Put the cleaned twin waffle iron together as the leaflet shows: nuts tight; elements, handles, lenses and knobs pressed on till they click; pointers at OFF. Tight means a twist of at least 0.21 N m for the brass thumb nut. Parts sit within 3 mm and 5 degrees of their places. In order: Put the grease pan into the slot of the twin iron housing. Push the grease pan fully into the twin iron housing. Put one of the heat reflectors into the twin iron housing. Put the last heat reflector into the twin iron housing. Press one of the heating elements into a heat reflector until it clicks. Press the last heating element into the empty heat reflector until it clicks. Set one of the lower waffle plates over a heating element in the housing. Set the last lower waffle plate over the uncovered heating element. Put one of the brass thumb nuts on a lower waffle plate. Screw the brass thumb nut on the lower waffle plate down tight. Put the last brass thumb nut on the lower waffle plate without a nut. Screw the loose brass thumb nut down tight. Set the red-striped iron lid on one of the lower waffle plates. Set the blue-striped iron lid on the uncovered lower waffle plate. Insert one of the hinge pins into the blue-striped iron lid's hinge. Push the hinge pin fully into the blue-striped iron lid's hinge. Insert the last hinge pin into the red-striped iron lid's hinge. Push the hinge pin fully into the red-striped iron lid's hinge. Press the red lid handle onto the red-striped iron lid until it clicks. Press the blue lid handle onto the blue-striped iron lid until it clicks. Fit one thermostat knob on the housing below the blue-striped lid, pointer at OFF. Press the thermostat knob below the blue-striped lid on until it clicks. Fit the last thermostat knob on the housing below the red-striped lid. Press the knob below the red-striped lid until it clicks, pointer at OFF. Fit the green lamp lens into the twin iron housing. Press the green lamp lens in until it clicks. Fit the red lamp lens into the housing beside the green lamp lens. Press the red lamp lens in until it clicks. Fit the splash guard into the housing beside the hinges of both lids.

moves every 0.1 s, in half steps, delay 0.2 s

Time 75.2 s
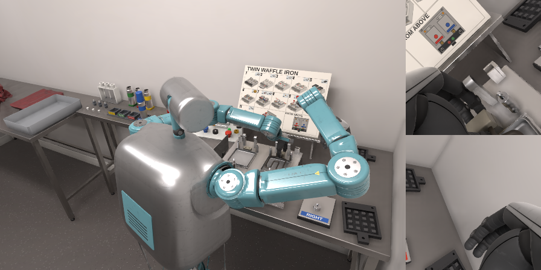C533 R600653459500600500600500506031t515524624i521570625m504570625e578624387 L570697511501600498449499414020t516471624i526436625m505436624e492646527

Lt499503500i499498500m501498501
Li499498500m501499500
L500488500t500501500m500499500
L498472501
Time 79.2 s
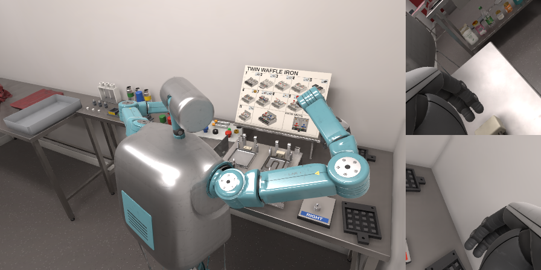C533 R600653459500600500600500506031t515524624i521570625m504570625e578624387 L445716563500600501540499591031t515476624i524430625m506430625e395655561

Lt500489500i500511500m500511500
L500502500i500511500m500511500
Lt500495499i499503499m500502499
Lt502482494i498507497m500506496
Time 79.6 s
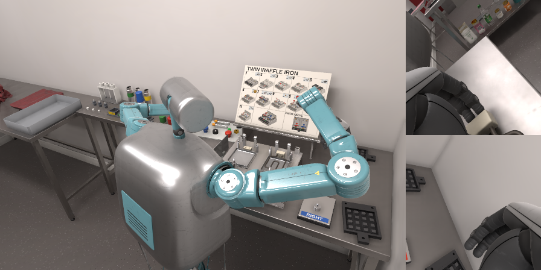C533 R600653459500600500600500506031t515524624i521570625m504570625e578624387 L445719563500600501540499591018t515470624i524437625m506437625e395655561

Lt504468485i497513494m499512493
Lt505464482i497517493m499516492
L500486500t504465483i497519493m499518492
L502468499i498520492
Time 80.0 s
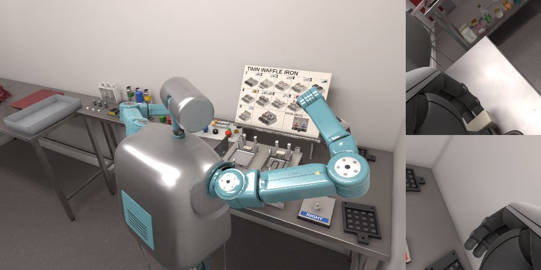C533 R600653459500600500600500506031t515524624i521570625m504570625e578624387 L445719563500600501540499591014t516467623i523438625m506438624e395655561

L515450494500484500500i498520492
L534440489498466501500
L553438481498450501500
L565444479500440500500
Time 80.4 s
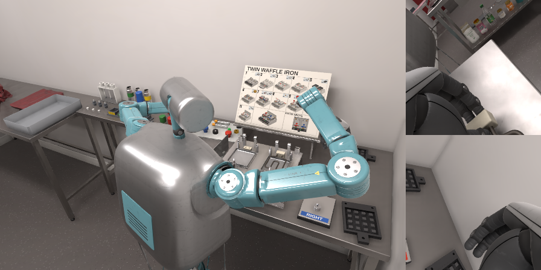C533 R600653459500600500600500506031t515524624i521570625m504570625e578624387 L447711562500600501533499594014t516467623i524438625m507438625e395653561

L568452475500434500500
L568456475500432500500
L568460475500432500500e498484501
L570464476499434498500
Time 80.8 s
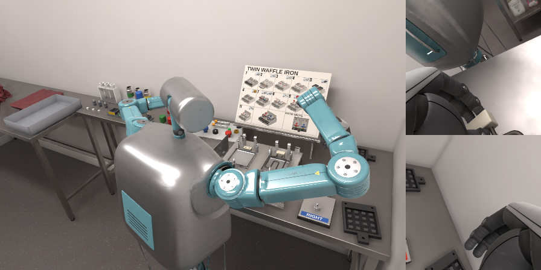C533 R600653459500600500600500506031t515524624i521570625m504570625e578624387 L461700558499600500488500599014t515467624i524438625m507438625e395652562

L570468476499434498500
L568470477499432498500
L568470477500432500500
L570472476502432499500
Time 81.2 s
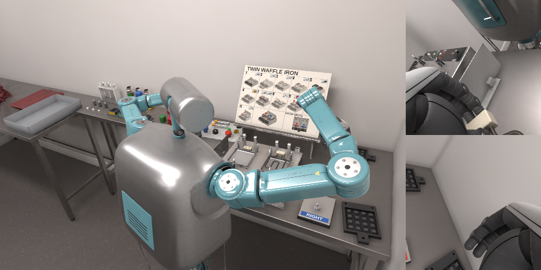C533 R600653459500600500600500506031t515524624i521570625m504570625e578624387 L476692552499600500442500582014t515467624i524438625m507438625e396649562

L570474475501432497500
L570476475501432497500
L570478476499434498500
L570480476499434498500e556484516
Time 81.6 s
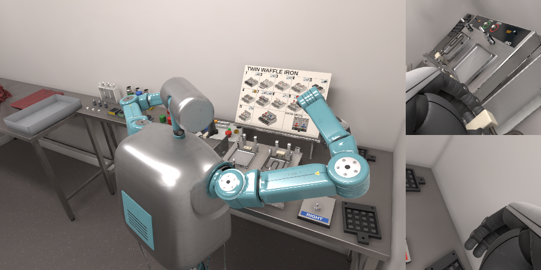C533 R600653459500600500600500506031t515524624i521570625m504570625e578624387 L490686547499600500410499544014t515467624i524438625m507438625e401648564

L568482475500432500500
L568482475500432500500
L570486476500432500500
L570488476502432499500
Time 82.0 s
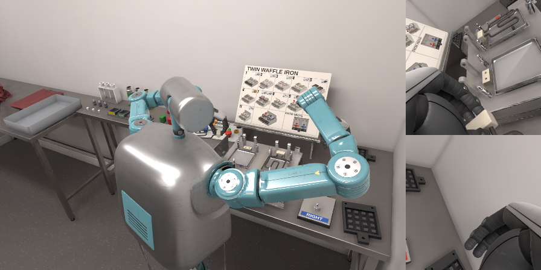C533 R600652459500600500600500506031t515524624i521570625m504570625e578624387 L505682542499600499400499496014t515467624i524438625m507438625e417645567

L570492475501432497500
L568496475499432498500e627480478
L568504475500432500500e627482467
L568512477500434500500e622490456
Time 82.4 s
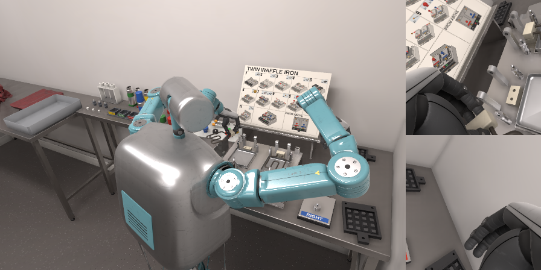C533 R600653459500600500600500506031t515524624i521570625m504570625e578624387 L520680536500600499415500448014t515467624i524438625m507438625e443642566

L556532480500446500500
L537552485500462500500
L519554493502478499500
L507538497
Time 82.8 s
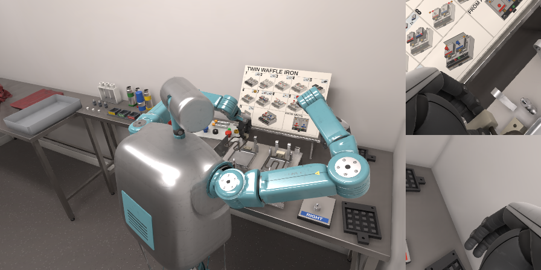C533 R600653459500600500600500506031t515524624i521570625m504570625e578624387 L533685532500600499445499417014t515467624i524438625m507438625e464643557

L502522499
hold
L498500501497500499500
hold
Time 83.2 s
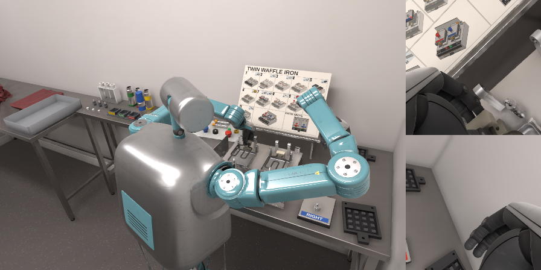C533 R600653459500600500600500506031t515524624i521570625m504570625e578624387 L535692531500600500450500413014t515467624i524438625m507438625e466646556

L500500500
L500502500500500500500
L500504500t505465482i497518493m498518491
L500506500500498500500
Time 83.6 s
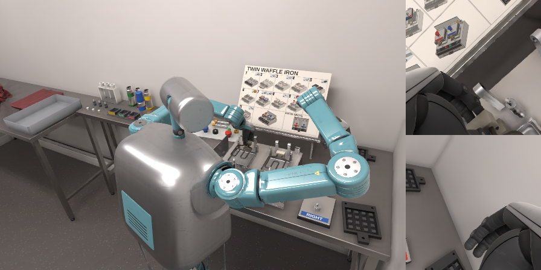C533 R600653459500600500600500506031t515524624i521570625m504570625e578624387 L535692531501600499450500413014t515467624i524438625m507438625e465646556

L500508500
L500510500
L500510500
L500510500
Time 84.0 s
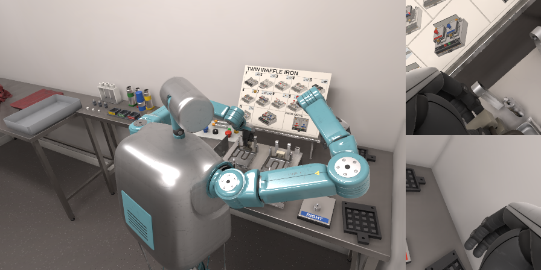C533 R600653459500600500600500506031t515524624i521570625m504570625e578624387 L535694531501600499451500413013t516467623i524438625m506438625e465647556

L500510500
L500512500
L500512500
L500510500
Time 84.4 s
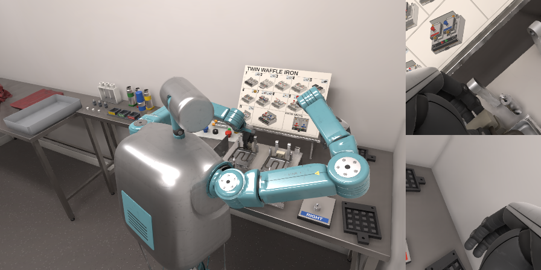C533 R600653459500600500600500506031t515524624i521570625m504570625e578624387 L535696531501600499451500413013t516467623i524438625m506438625e465649556

L500514500
L500518500
L500522500
L500526500
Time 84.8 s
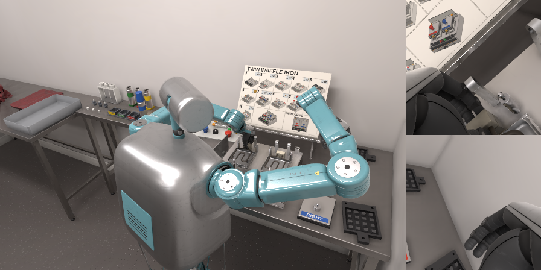C533 R600652459500600500600500506031t515524624i521570625m504570625e578624387 L535697531501600500451501413013t516467623i524438625m506438624e465649556

L498530501
L500534500e500508500
L500538500
L500540500t505464482m499516493
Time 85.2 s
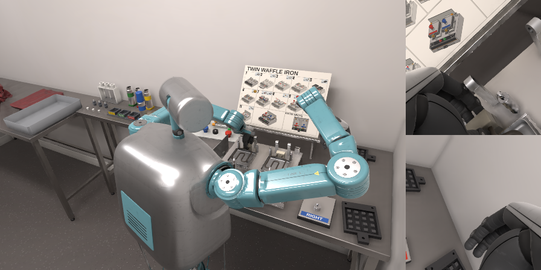C533 R600652459500600500600500506031t515524624i521570625m504570625e578624387 L535697531502600500451501413013t515467623i524439625m506439624e465649556

L497542499
L503502503500500500500
hold
hold
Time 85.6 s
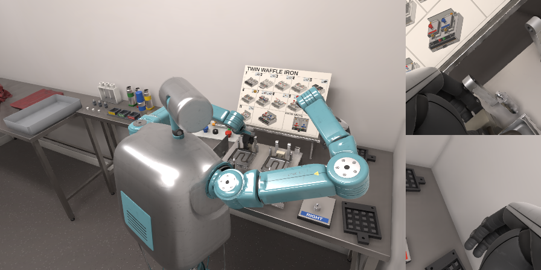C533 R600652458500600500600500506031t515524624i521570625m504570625e578624387 L535698531503600500451501413013t515467623i524439625m506439623e465649556

R500500500
hold
hold
Rt500499500i500502500
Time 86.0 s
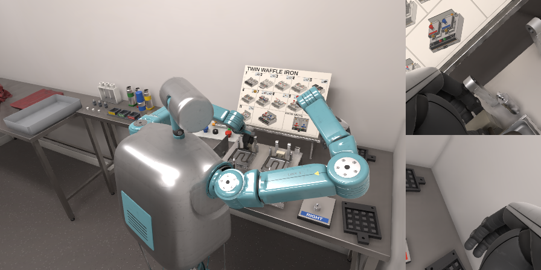C533 R600653459500600500600500506031t515524624i521570625m504570625e578624387 L535697531503600500451501413013t515468623i524440625m506440624e465649556

Rt500489502i500515501m500507501
Rt497467499i500537495m500526499
Rt498452490i500546488m500544492
Rt498453483i500541485m500549485
Rt499469483i500528485m500533486
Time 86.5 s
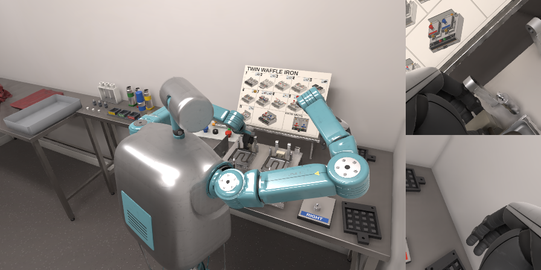C533 R600653459500600500600500506070t514505626i521593624m504585626e578624387 L535697531503600500451501413013t515468623i524440625m506440624e465649556

Rt502484488m500520489
hold
hold
Rt501499499 L501500502
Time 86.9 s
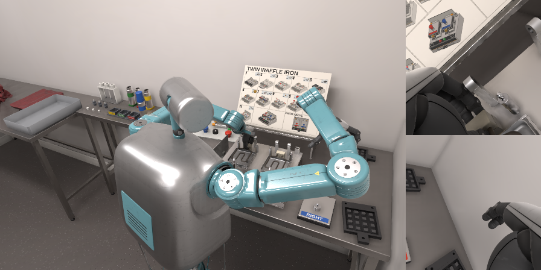C533 R600653459500600500600500506096t514465608i521629608m504628610e578624387 L535697531503600500451501413013t515468623i524440625m506440624e465649556

hold
hold
hold
L500500500
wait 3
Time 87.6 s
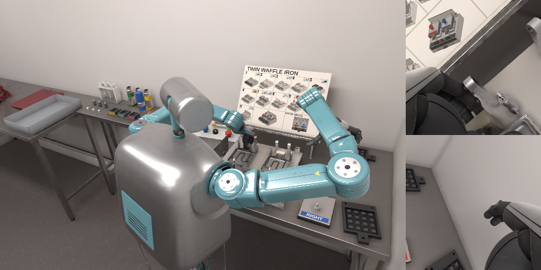C533 R600653459500600500600500506096t515463606i521630607m504630609e578624387 L535697531503600500451501413013t515468623i524440625m506439624e465649556

R510520492500504500500t500502502i500498502m500497502 Lt504469487i497514495m500513494
R519542482500508500500t500508507i500492507m500494505 L500498500t501488496i499505498m500505498
R531568468500514500500t500510508i500495504 L503486501t500501500i500499500m499500500
R539588458500518500500t500504503i500494504m500495504 L503470501t500501500m499499500
R546598454500518500500t500502501i500495503m500495504 L503446501t500501500i500498500m500498500
